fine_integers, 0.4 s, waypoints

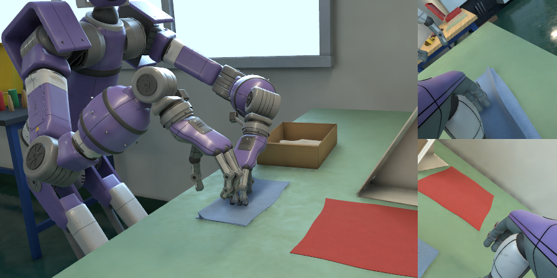R 564 -270 913, 1 -1 -100, 100 0 1, 53, tips 15 13 125, 21 80 125, 4 80 125, -12 81 122. L 517 -78 815, 0 0 -100, 1 100 0, 56, tips 15 -11 124, 21 -82 125, 4 -81 125, -13 -83 122. Base. Camera 988 -957 1228, -51 82 -27, 86 51 -8
56440,-27033,91313,22166,22123,24,5272,1468,1254,12466,2092,8005,12547,372,8045,12511,-1249,8058,12182,51695,-7784,81521,-84,-31385,72,5615,1488,-1059,12449,2131,-8203,12518,411,-8146,12488,-1272,-8271,12181,0,0,0

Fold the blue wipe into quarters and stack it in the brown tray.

56399,-27035,91353,22167,22127,22,5260,1455,1214,12462,2092,8048,12524,406,7972,12490,-1245,8060,12178,51686,-7691,81037,10,-31366,49,4615,1494,-1561,12447,2131,-7703,12519,419,-7696,12509,-1271,-7771,12181,-11,-41,-1
